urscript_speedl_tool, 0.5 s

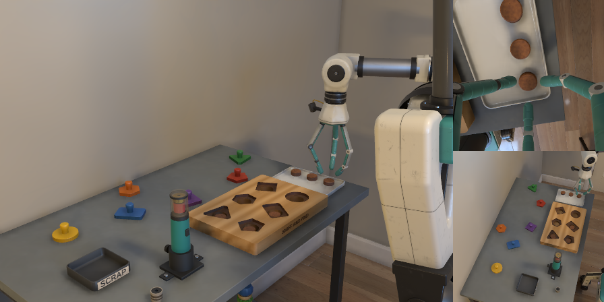R 299 594 1390, 0 100 0, 99 0 16, 39, tips 0 -26 200, 22 13 199, -23 13 199. Base. Camera 1425, 0 36 93, 100 0 0

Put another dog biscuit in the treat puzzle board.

speedl(in_tool([0.000, 0.000, 0.061, 0.00, 0.00, 0.00]), a=5)
rq_move(197)
set_thumb([0.000, 0.000, 0.000])
set_index([0.000, 0.000, 0.000])
set_middle([0.000, 0.000, 0.000])
set_base([0.000, 0.000, 0.000])
